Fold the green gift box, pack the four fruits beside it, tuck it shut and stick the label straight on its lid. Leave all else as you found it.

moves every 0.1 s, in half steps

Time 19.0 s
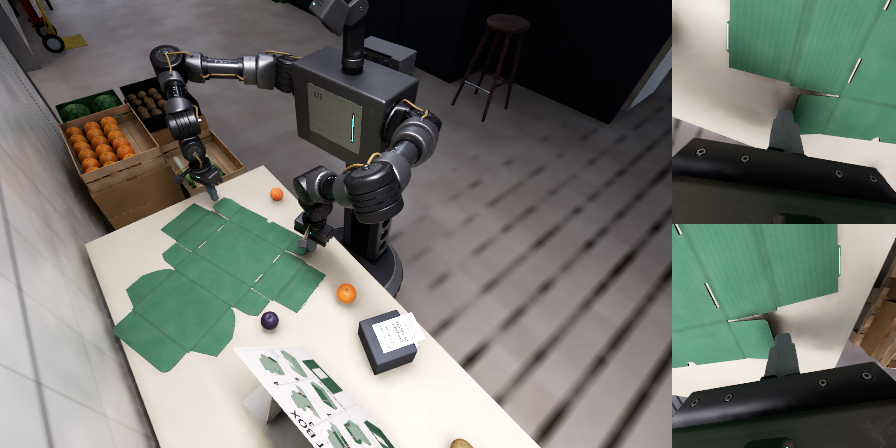C549 R395725470511599494416513553000e369631526 L485725413489599507416487552000e524621369

R512530492489500482500 L489532505511500518500
R523500485493500491500 L477502515
R528472482 L472472518501500504500
R529460484 L470460521
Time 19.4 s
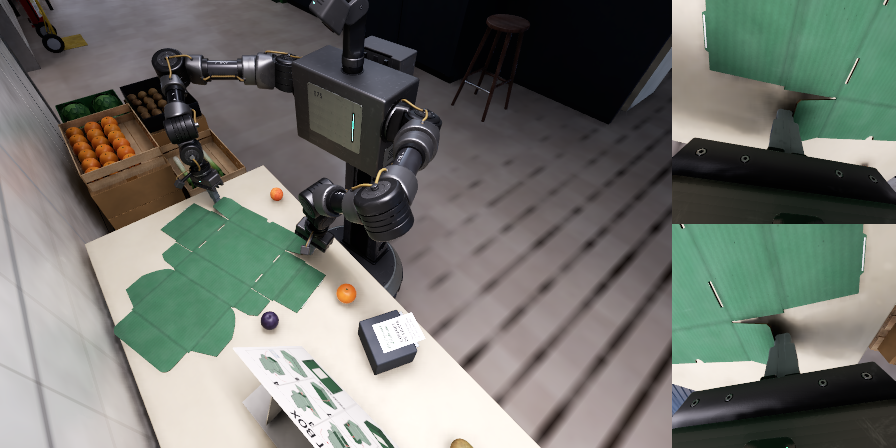C549 R397728468519598489417522552000e369633529 L483728414482598511417479551000e528625366

R537462477 L463460525
R544468473 L456466529
R544476471 L452476528
R548478470 L450480530e452478530
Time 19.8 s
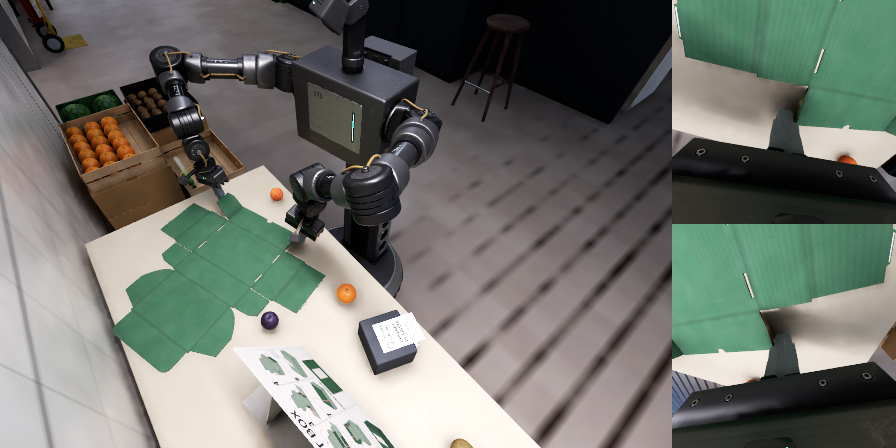C549 R406720463519597489417522552000e370629523 L474720420481598512417478551000e520620371

R546488473 L454488529e454484529
R546494473 L457494526499500498500
R544506471507500510500 L457504526493500490500
R542516472514500521500e541480387 L457516526488500478500
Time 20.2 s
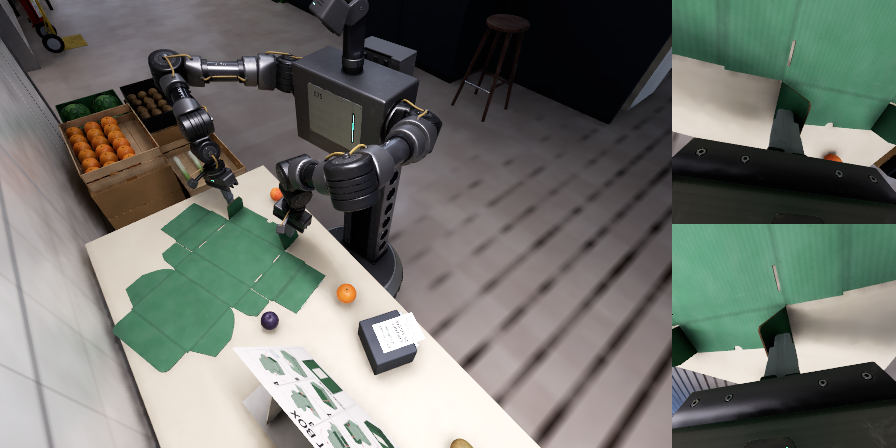C549 R415719457517598490417520552000e373628512 L466719425484598510417481552000e509617378

R539528475516500527500 L459526524484500473500
R534532480513500525500 L468534519485500475500
R525536487509500516500 L477538515490500486500
R516534491 L484536511
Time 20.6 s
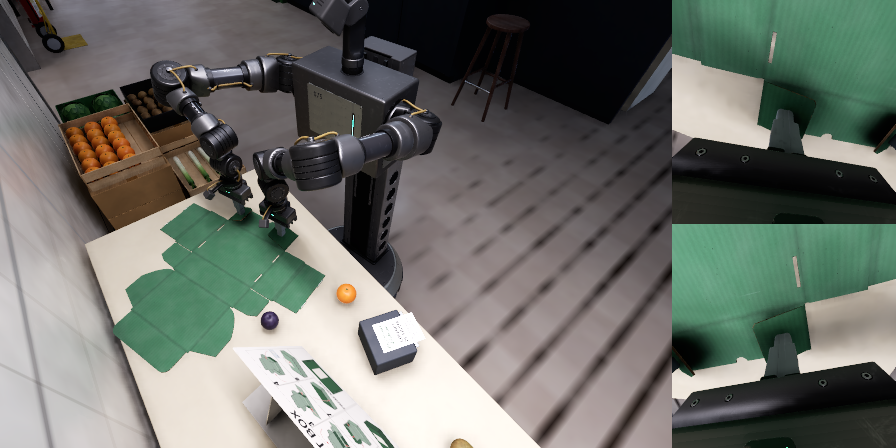C549 R422725453501600500415501553000e383627490 L459725430500600501415500553000e492620392

R507526496 L493526504
R504516499 L497514503
hold
R500502500
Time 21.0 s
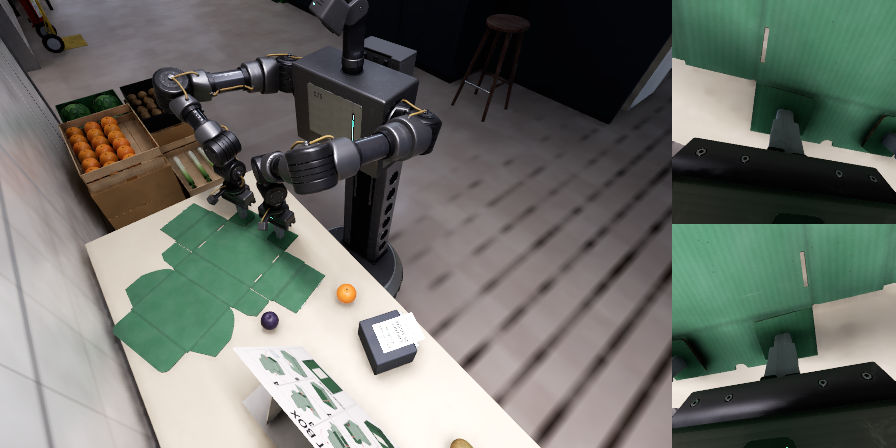C549 R423728452500600500415500553000e383630488 L458728430500600500415500553000e491623393

L500502500
R500502500502500499500
hold
hold
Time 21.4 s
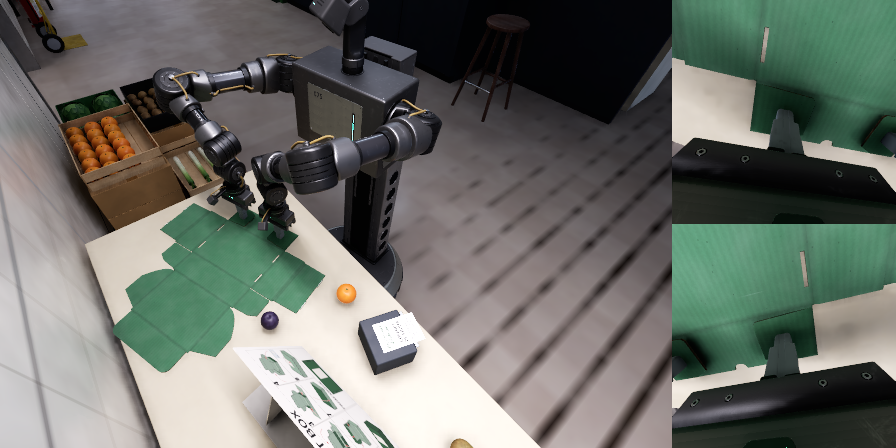C549 R423728452500600501415500553000e383630488 L458728430500600500415500553000e491623393

R498478501497500497500 L502476499501500502500
R496450501496500493500 L504448499504500505500
R493416504493500491500 L505418496505500509500e540434481
R487402504493500491500 L509404489507500509500e554426477
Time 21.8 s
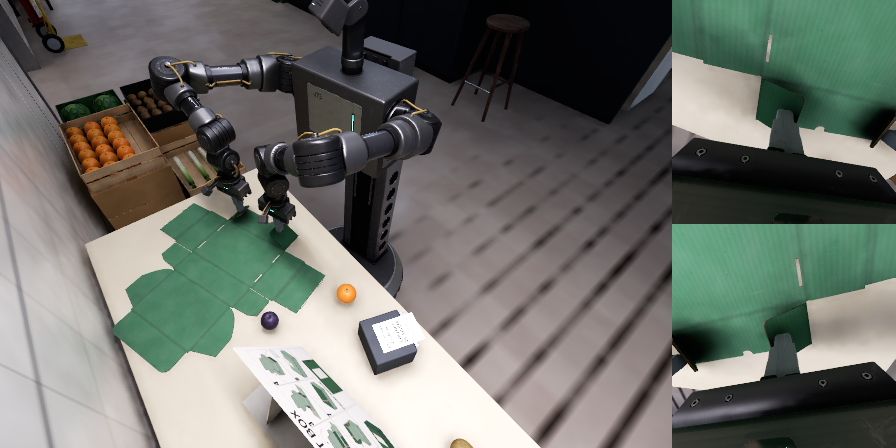C549 R422717452505600497415506553000e381624493 L458717430495600503415495553000e495616390

R458418491 L513418457e564434468
R427448477502500499500 L514448423500500500500e564460461
R403478465505500503500 L513478397497500497500e556482464
R393494459506500507500 L512494385496500493500e549494466
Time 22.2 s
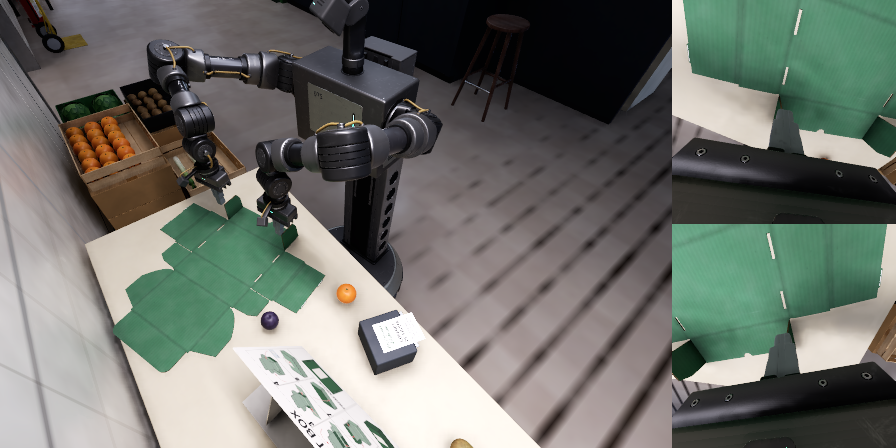C549 R409707449506600497415506553000e379616501 L461707417495600503415494553000e508606384

R391504460504500507500 L511502383496500493500e538500473
R395506457502500508500 L508506388496500493500
R400520455502500508500 L503518391496500493500
R406532447505500509500 L493530394496500493500
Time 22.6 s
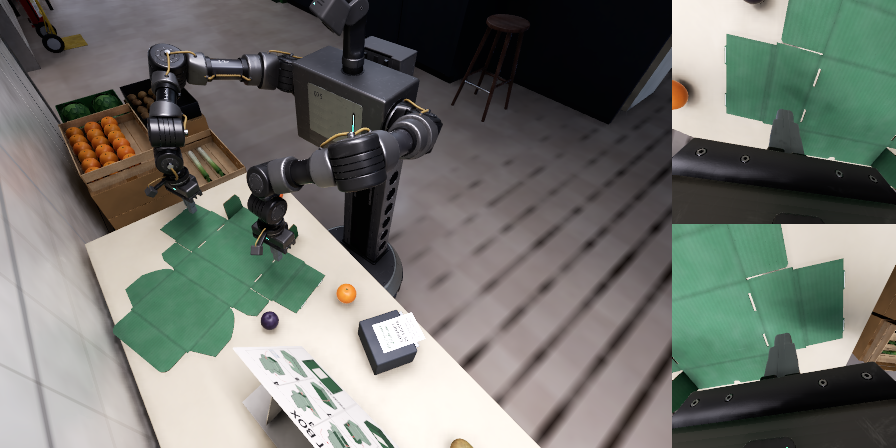C549 R385709439501600500415501553000e381618497 L462709391501600500415500553000e514608378

R413546441505500509500 L485544394494500493500
R418554436504500507500 L480552398494500493500e478556494
R423562438504500507500 L480560404495500495500e473576493
R433566444502500508500 L481564418496500495500e472580497
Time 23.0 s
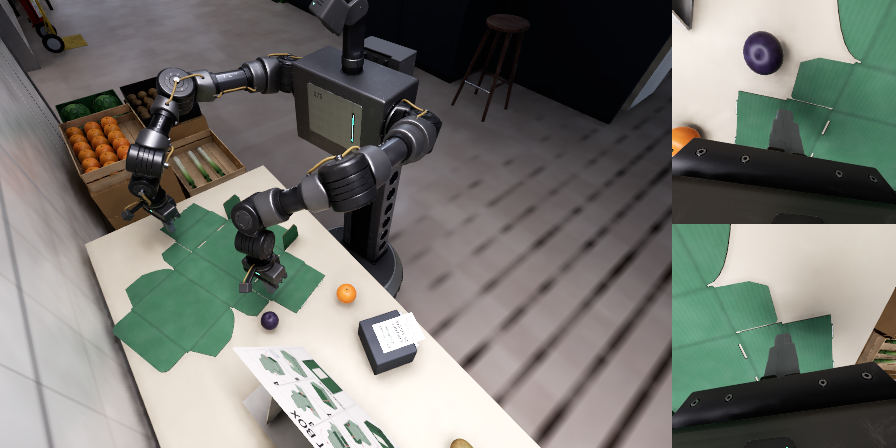C549 R370719428498600504416496553000e389627481 L459718373505600498415505553000e510619377

R459566464 L489564447
R483560484 L494558479
R498538499 L498536499e495536497
R501514502
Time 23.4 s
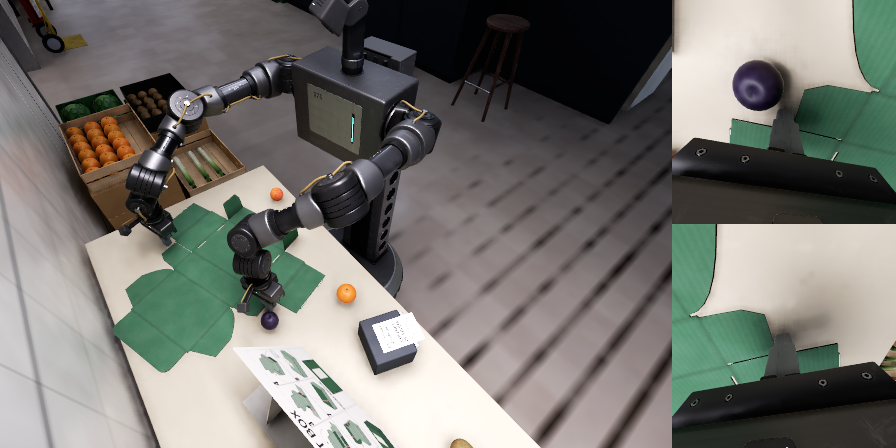C549 R365730423495600504416494553000e394638473 L457730365506600497415507553000e506630377

hold
hold
hold
R500500500
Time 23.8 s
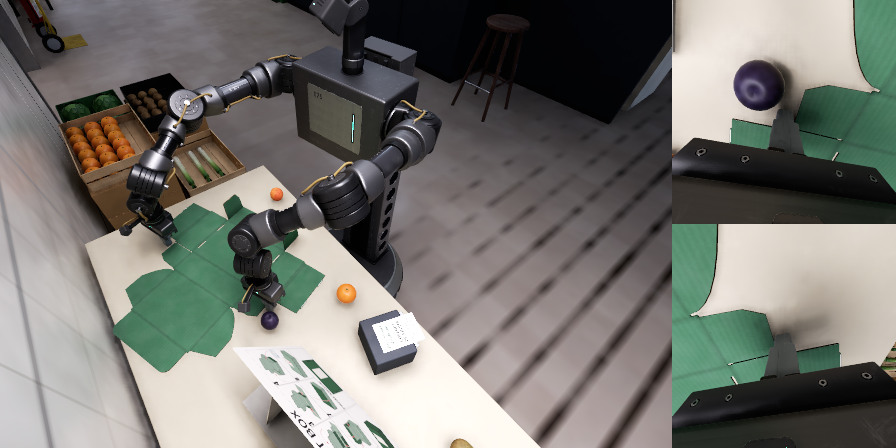C549 R365730423495600504416494553000e394638473 L457730365506600497415507553000e507631377

R503502497 L495502504
R512506490 L487506504
R514504490 L484502502
R509490493 L490490501
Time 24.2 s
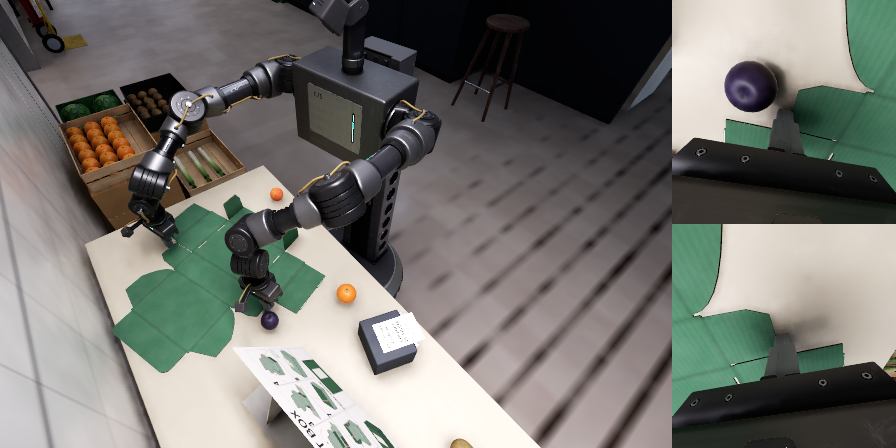C549 R366731422495600504416493553000e395639472 L456731366506600497415507553000e505632378

R509476493500500500500 L493474504
R512464492 L490462509
R518458491 L484456511
R522458488 L479458514501502502500
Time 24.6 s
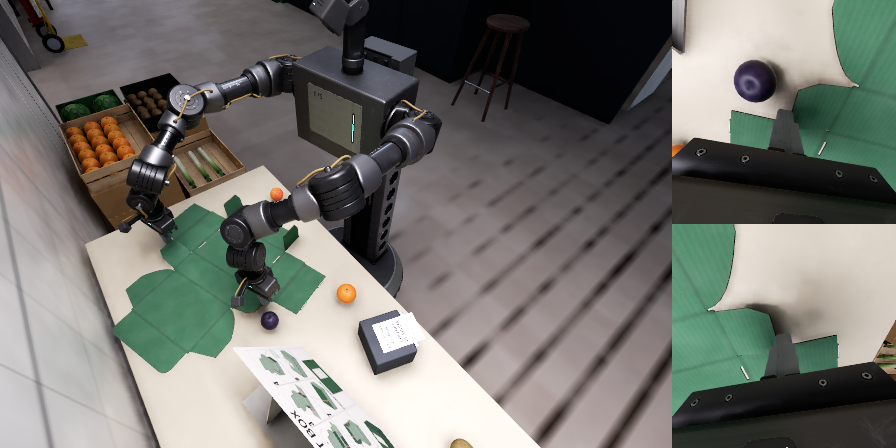C549 R368723421493600505416492554000e395634472 L454723366507600496415508553000e505628379

R524460483 L474460518
R530466479 L470466519
R519476486496498495500 L480476512504500505500
R494494502492498488500 L505494496508500512500
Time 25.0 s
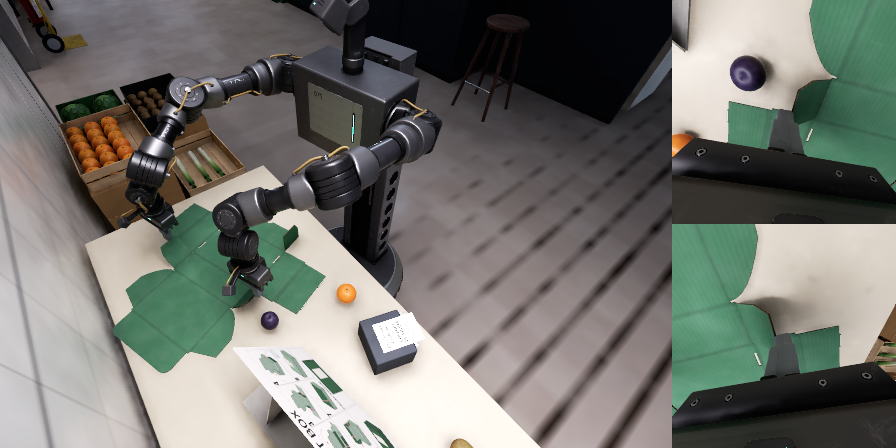C549 R371717419494600504416493553000e397629471 L451716369506600496415507553000e502623381

R471520516488500480500 L526518482511500518500
R466540520485502477500 L533538478515500523500
R478554517485500475500 L525554485515500525500
R490560509485500475500 L512562492516500527500
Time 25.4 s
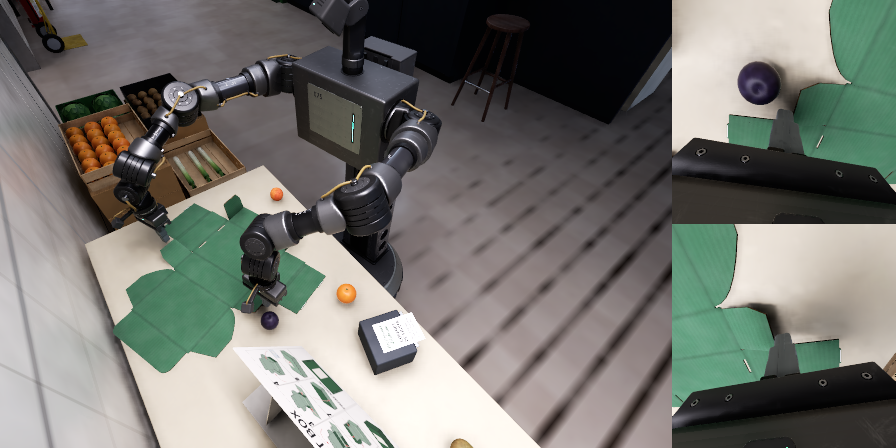C549 R366725422512599493416513553000e390635478 L456725365489599507416487553000e518628370

R503544497488500480500 L497544503512500522500
R516516489492500488500 L482514511508500512500
R526484482495500495500 L474484518504500505500
R529464484 L472464520
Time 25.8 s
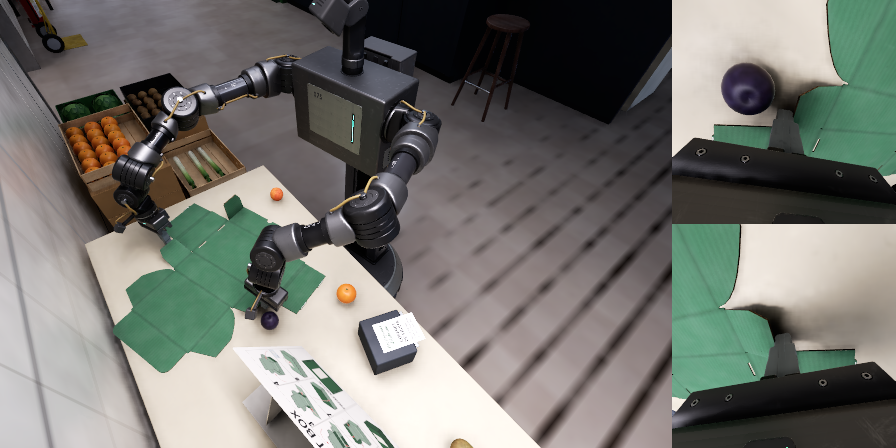C549 R368727420519597488418522552000e388640480 L453727367482598511417478552000e522634367

R534458480 L467456524
R541464476 L462464527
R546474471 L454474529
R545478469 L452478528e461484523
